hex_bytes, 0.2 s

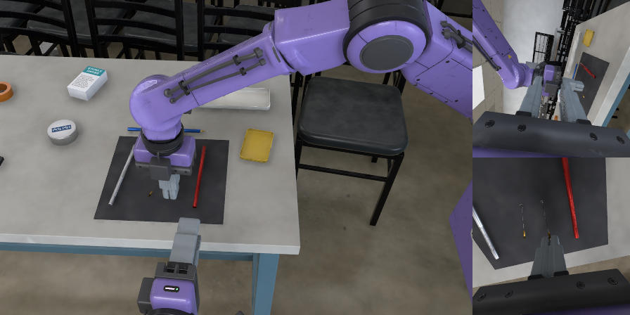R -113 652 529, 0 100 0, 99 0 -13, 2. L -60 543 358, 10 0 100, 0 100 0, 30. Camera 693, 1 73 68, 100 -1 0

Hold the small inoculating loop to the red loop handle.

80C81870A803802C6CFFC800800800800800800AE4
